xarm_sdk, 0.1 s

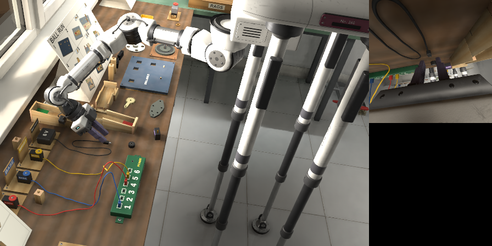R 619 121 768, -70 -4 -71, 6 -100 -1, 27. Base. Camera 333 1145 1764, 0 -76 -65, -99 -10 12
arm.set_servo_cartesian([619.4, 120.6, 767.5, -179.5, 44.8, 3.6])
arm.set_gripper_position(210)
base.move(0.0, 0.0, 0.0)

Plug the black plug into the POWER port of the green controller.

arm.set_servo_cartesian([618.3, 121.5, 749.5, -180.2, 44.8, 3.1])
base.move(-0.2, 0.1, 0.0)
